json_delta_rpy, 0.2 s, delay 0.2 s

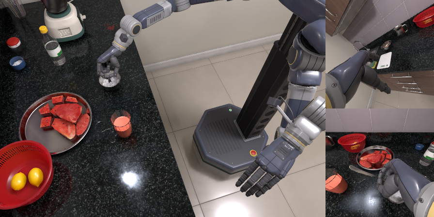R 724 -87 133, 13 60 -79, 98 -19 2, 0, tips 17 39 106, 20 50 107, 6 43 68, -10 41 60, -22 40 55. L 398 481 266, 32 12 -94, -85 -40 -34, 96, tips 15 12 123, 21 -106 124, 4 -106 125, -13 -107 122, -28 -104 102. Camera 693 612 954, -15 -51 -85, -96 29 -1

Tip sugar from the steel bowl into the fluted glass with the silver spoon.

{"right": {"position": {"x": -0.7, "y": -0.2, "z": -2.2}, "rotation": {"roll": 0.3, "pitch": 0.0, "yaw": 0.0}, "middle": {"middle_x": 0.0, "middle_y": 0.0, "middle_z": -1.3}}}
